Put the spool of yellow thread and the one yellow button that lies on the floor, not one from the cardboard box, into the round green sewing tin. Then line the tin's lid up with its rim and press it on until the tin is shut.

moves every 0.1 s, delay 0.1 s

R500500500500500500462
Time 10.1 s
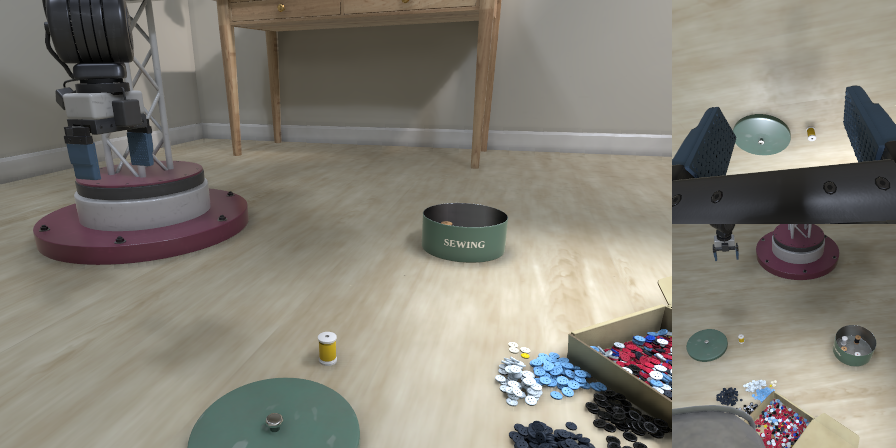C519 R417537422500600500537500593094e418331418

R508504497500498500500
R520511493500496500500
R532517489500494500500
R541521487500492500500
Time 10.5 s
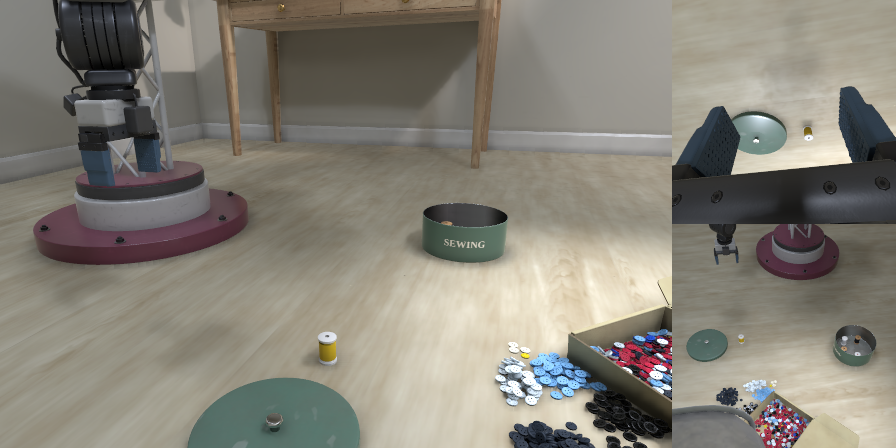C519 R423540420500600500533500594079e422333419

R545523485500491500500
R545523485500491500500e530525516
R545523485500491500500e525526524
R545523485499491500500e526526519
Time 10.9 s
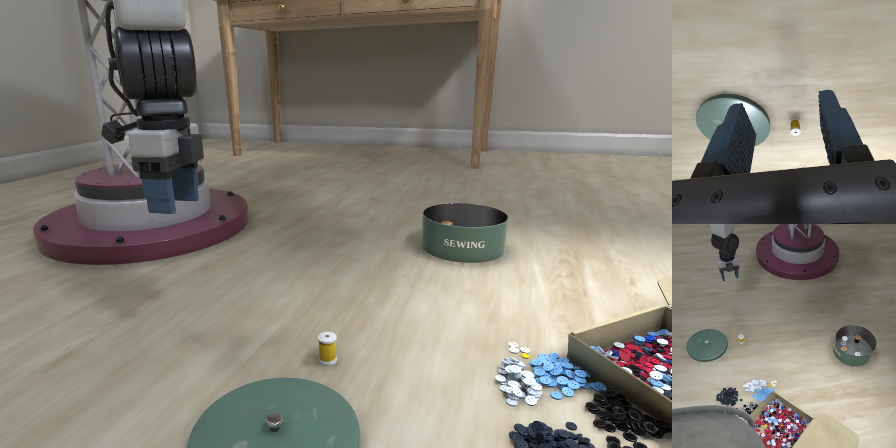C519 R445551413500600501518499598056e438345426

R545523485499491500500e528527511
R545523485500491500500
R545523485500491500500
R545524485500491499500
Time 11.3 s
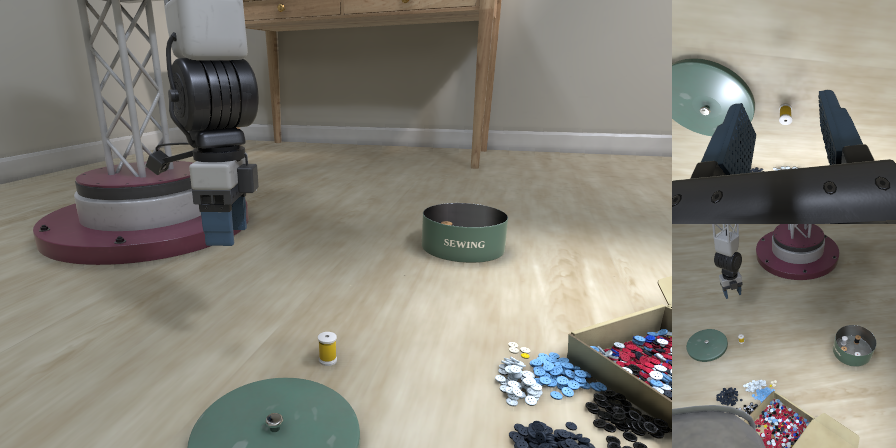C519 R462560408499600500507500600056e448354429

R545525485500490499500
R542528486500490500500
R538533487499491500500
R533538490499491499500
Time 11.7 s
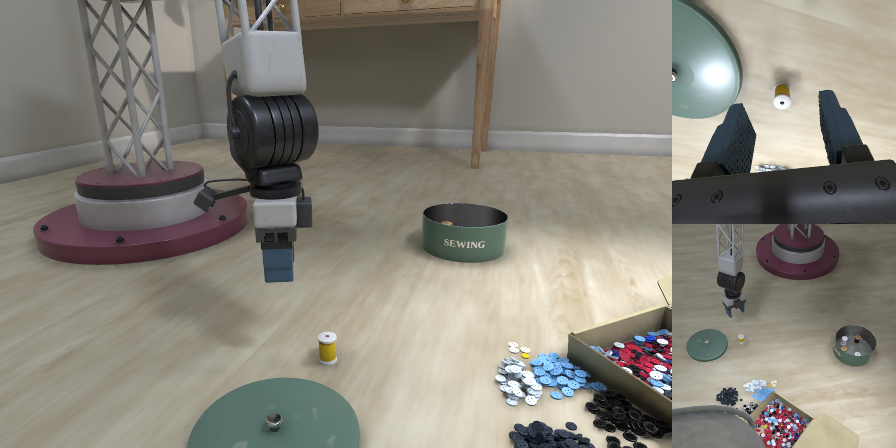C519 R481572402499600500492499600056e459368432

R525537492500492499500
R516530494500494500500
R509519497499496500500
R504508499
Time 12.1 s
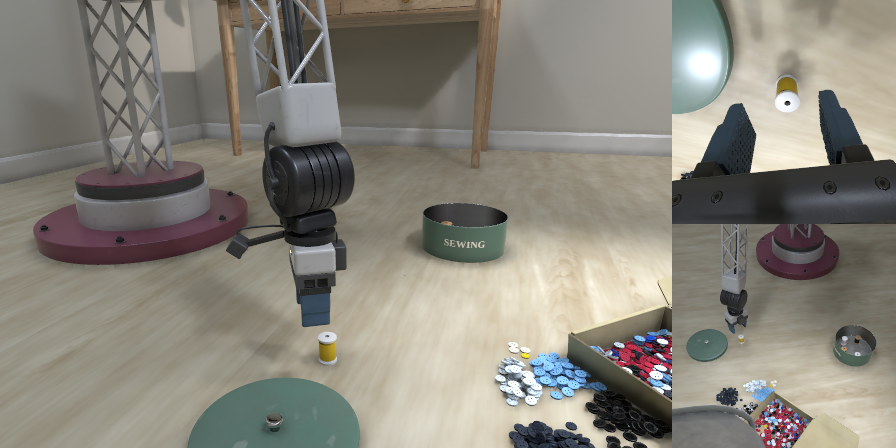C519 R490586399499600500481500598056e464385434

hold
hold
R500501501
R506506502
R511513503
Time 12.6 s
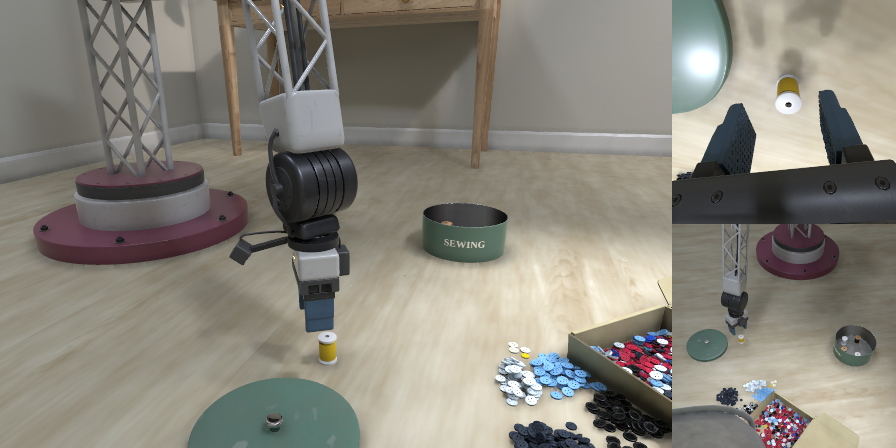C519 R491587399500600500481500598056e465388435

R510519503
R505523502
R502521500
R500518501
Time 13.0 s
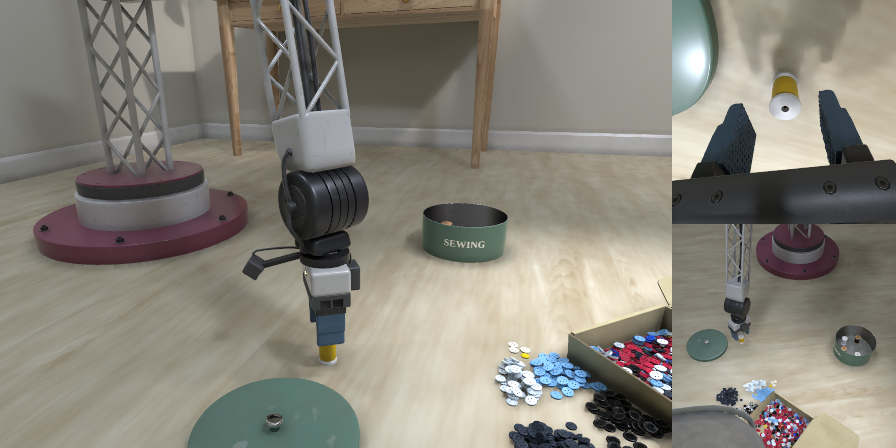C519 R495595400500600500481500598056e467396437

R500510500
hold
R501499499
R501499499500500500494
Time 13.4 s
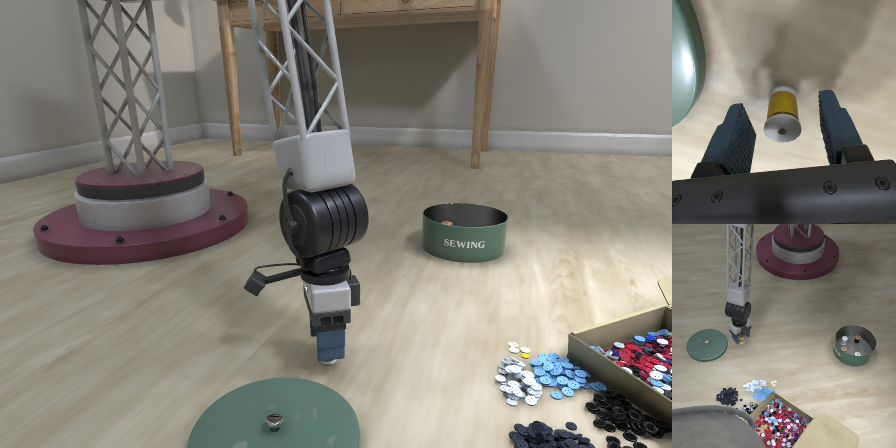C519 R495600400500600500481500598056e467401437

hold
R500500500
hold
R500500500500500500494
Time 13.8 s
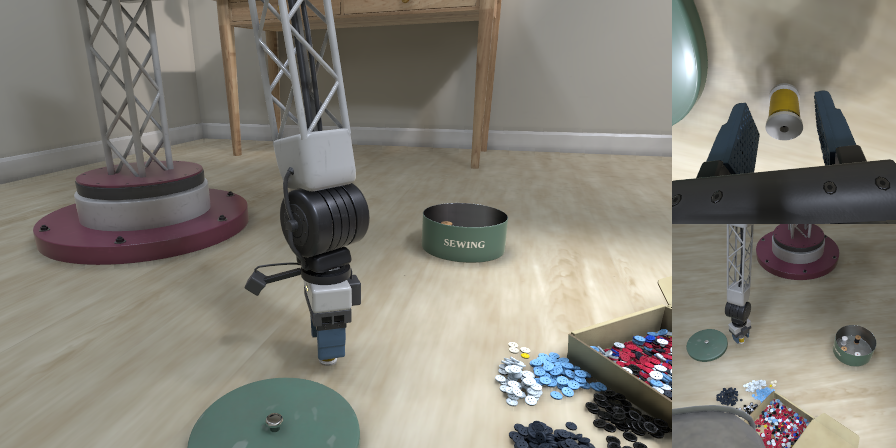C519 R495600400500600500481500598050e467401437

hold
R500500500500500500494
hold
R500500500500500500494
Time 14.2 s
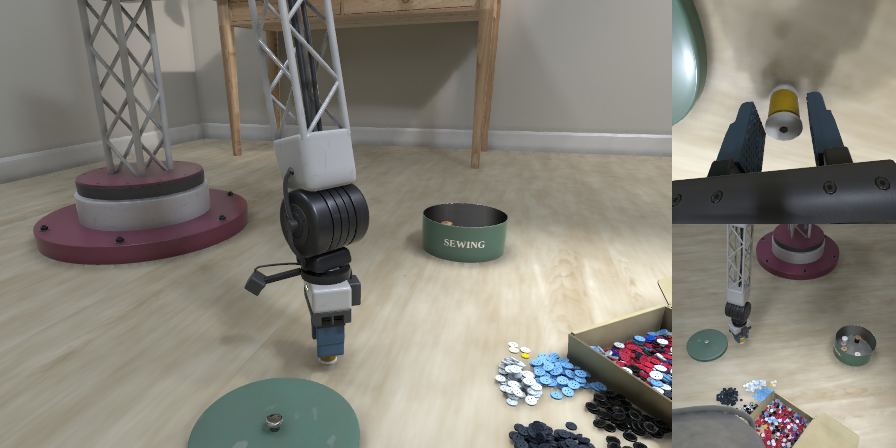C519 R495600400500600500481500598038e467401437

hold
R500500500500500500494
hold
R500500500500500500494
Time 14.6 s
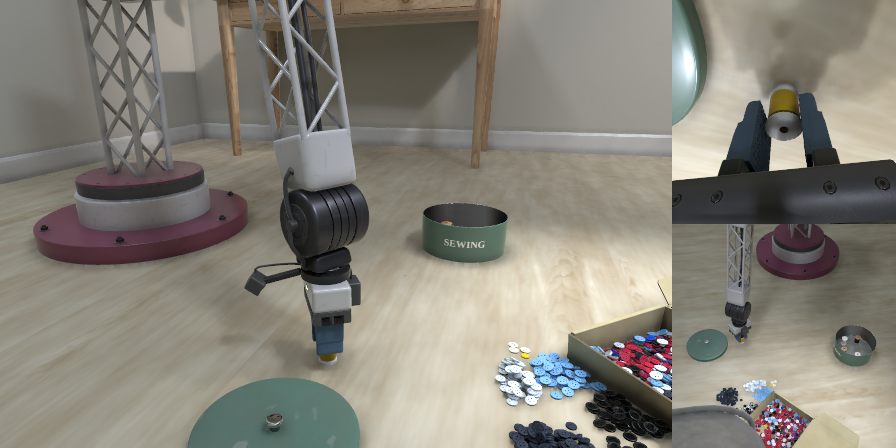C519 R495600400500600500481500598028e467401437

hold
R500500500500500500494
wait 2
R500484500500497500500
R501466501500494500500
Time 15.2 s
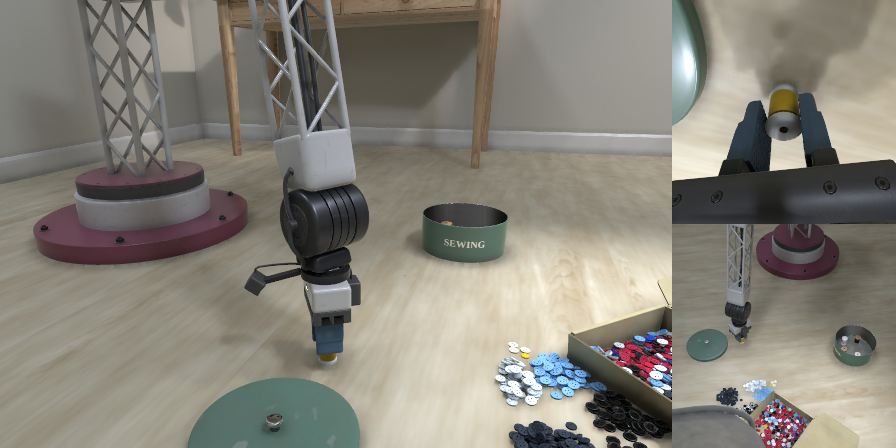C519 R495600400500600500481500598027e467401437

R504453504500492500500
R507451512501490500500
R515454521501488500500
R521462531501487500500
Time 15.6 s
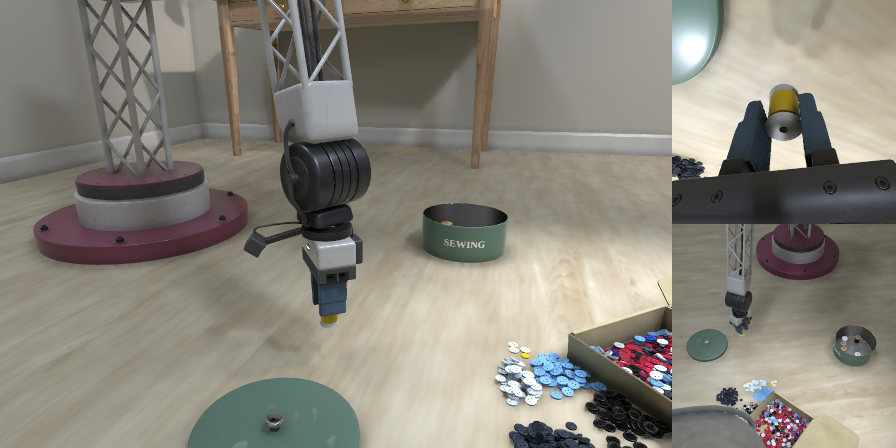C519 R496582402500600500469501595027e469382438

R525475539500487500500
R529486543500488500500
R531494546500490500500
R532497546500491500500
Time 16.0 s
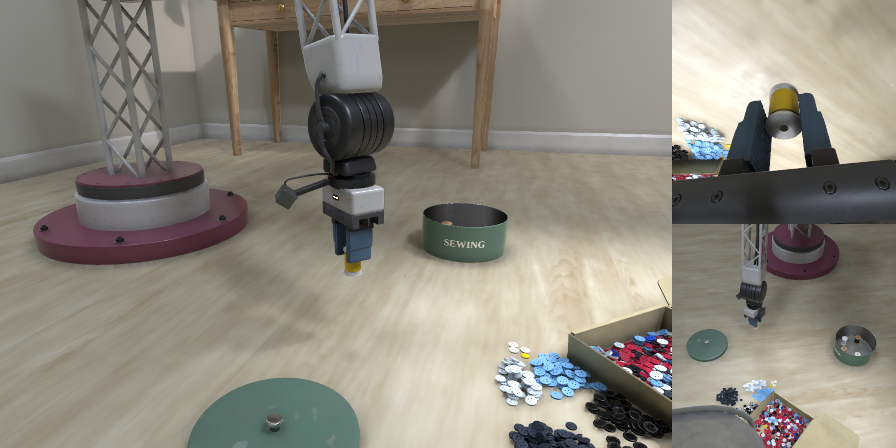C519 R507570418500600500452500588027e479369448

R531500547501490500500
R532499546501490500500
R532499546500491500500
R532499546500491500500
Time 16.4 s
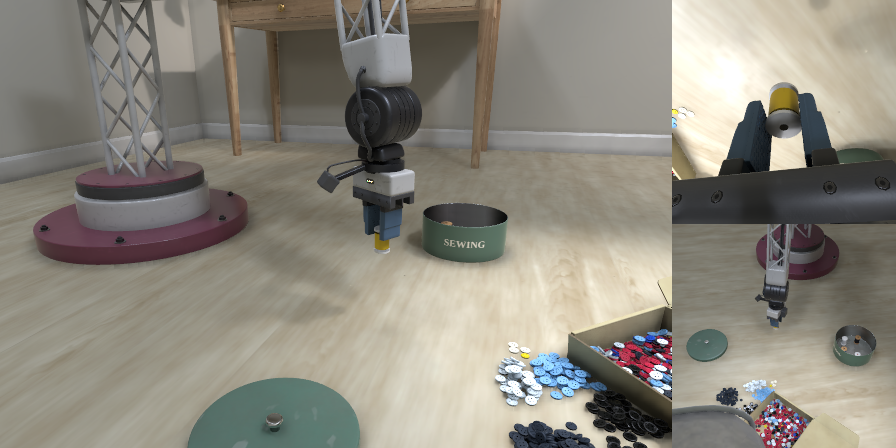C519 R520569438500600500440500580027e492367462

R531499546500490500500
R531498546500490500500
R531499546500491500500
R531499546500491500500
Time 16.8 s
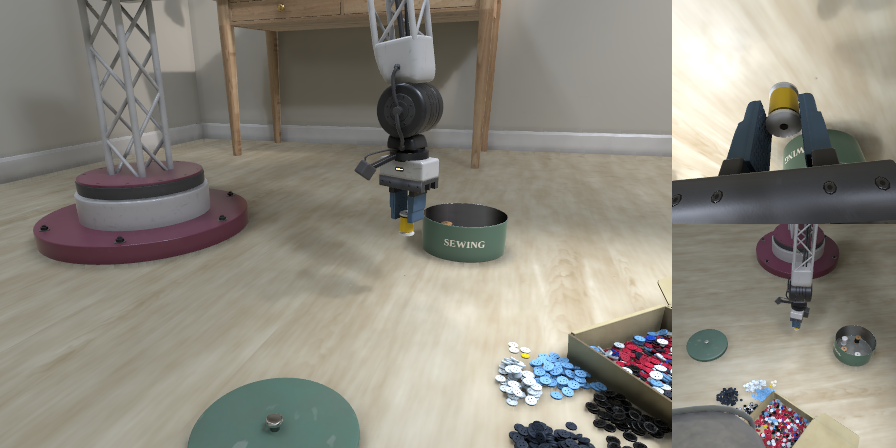C519 R534569459500600500429500570027e503367479

R531499546501490500500
R532499546501490500500
R532499546500491500500
R532499546500491499500
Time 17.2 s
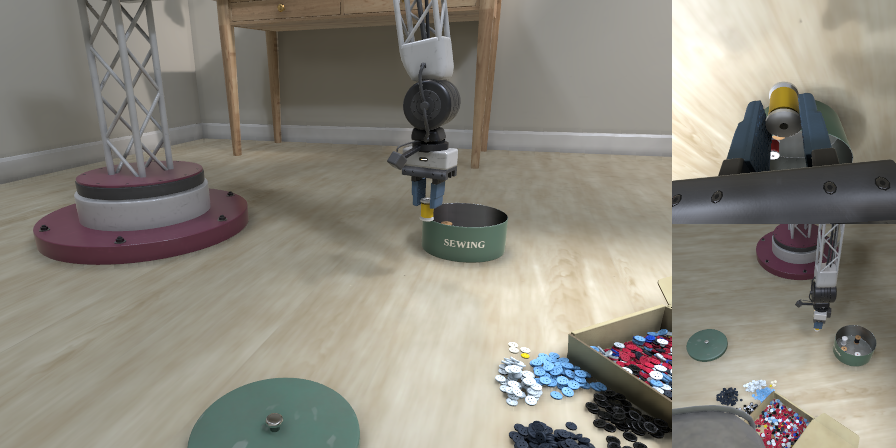C519 R549568481499600500418500558027e515367500

R531499546500490499500
R530499545500491500500
R525498537500493500500
R518499527501494500500
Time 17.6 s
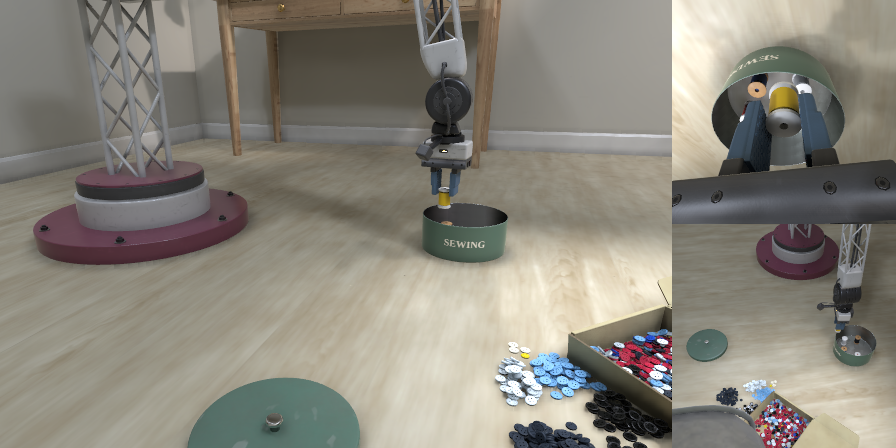C519 R561568499500600499412500547027e520367513

R510500515
R503500504500499500500
R500500500
hold
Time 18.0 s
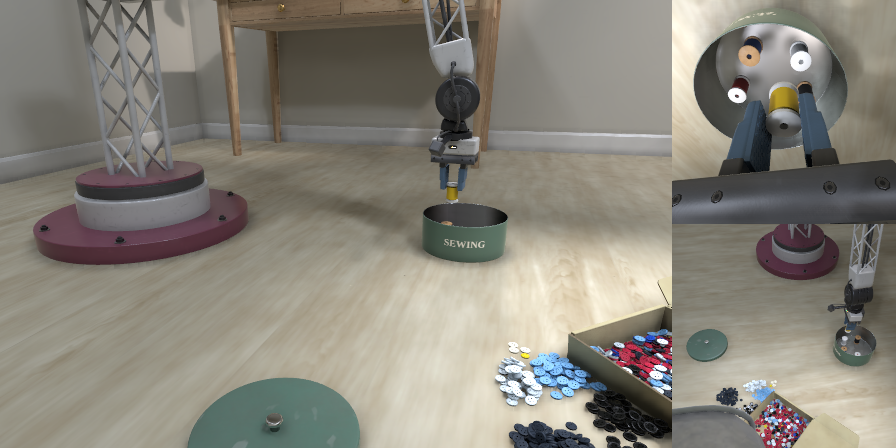C519 R566568506500600500409500542027e523368519

R501501501
R506503505
R513506511
R519509516
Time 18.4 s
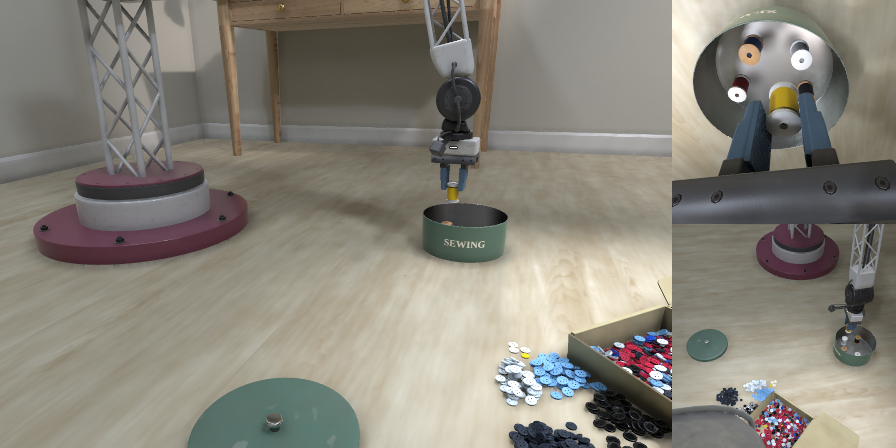C519 R567568507500600500409500542027e523368520

R522510518
R519507515e509510513
R512506511
R507503505
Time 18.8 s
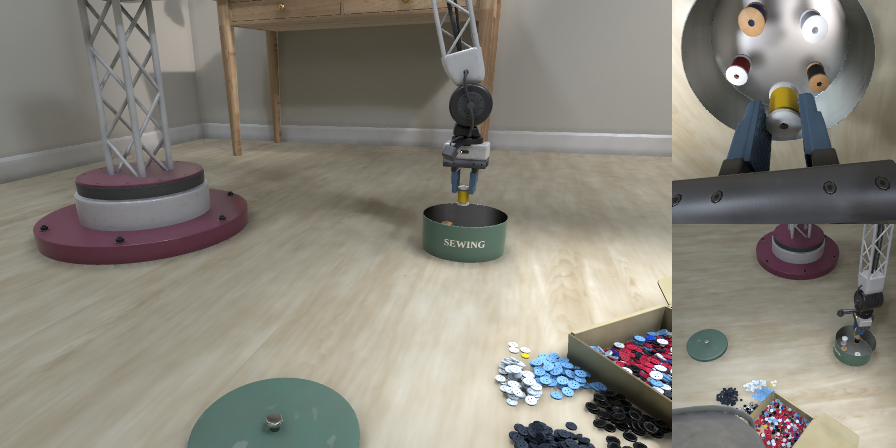C519 R575572515500600500409500542027e527374527

hold
hold
hold
R507500509500505500500
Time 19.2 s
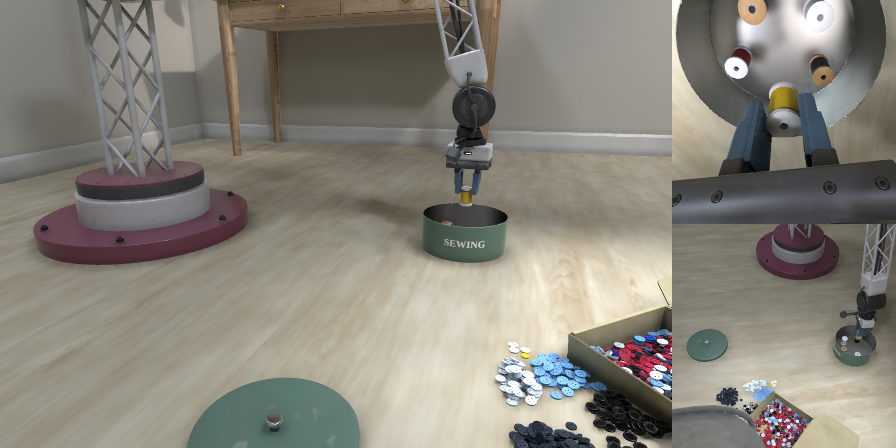C519 R577573516500600500409500542027e527375528

R515503518500509500500
R517511521500510500500
R515521518500509500500
R509533511
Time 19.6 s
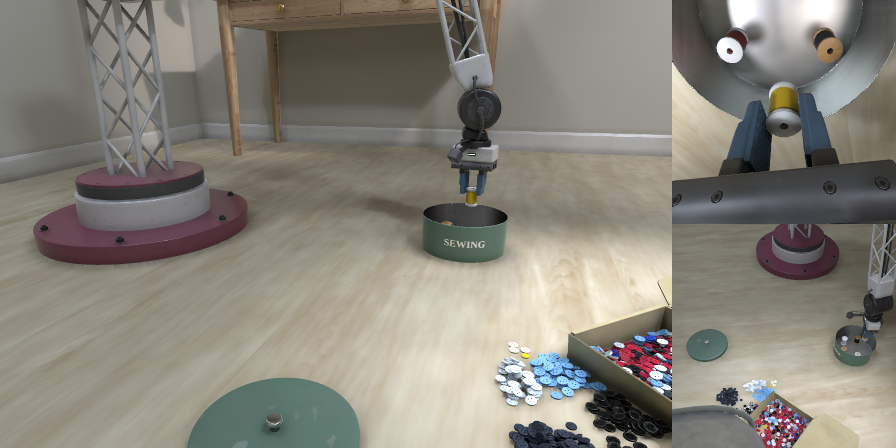C519 R582576523500600500415500553027e529378533

R504539504
R499540501
R500535500500500499500
R500526500
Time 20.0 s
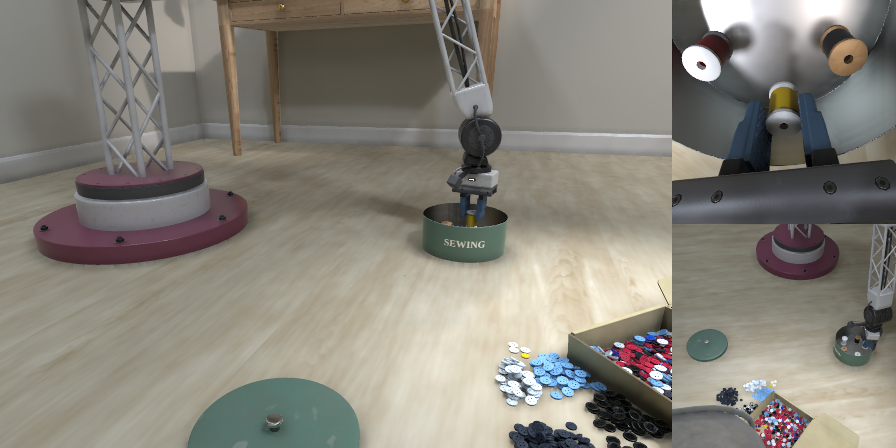C519 R584592525499600500417500555027e529394535

R500517500500500500513
R500509500
hold
hold
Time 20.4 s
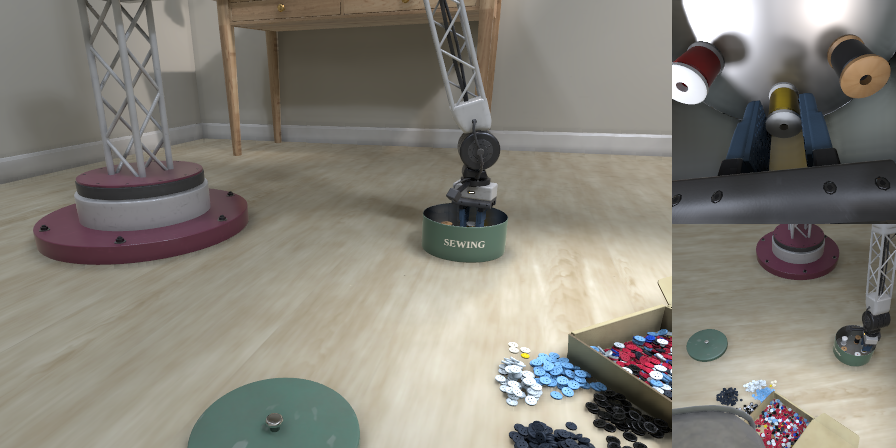C519 R584599525500600500417500555040e528403535

hold
hold
hold
R500485500
R500469500
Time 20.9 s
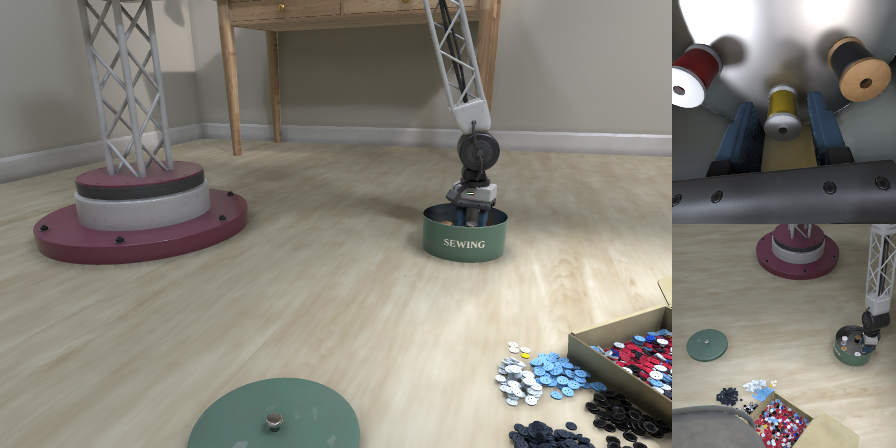C519 R583597525500600500417500555040e528401535

R502456499499498500500
R499452498498496501494
R498452490496492503500
R496459479495490504500
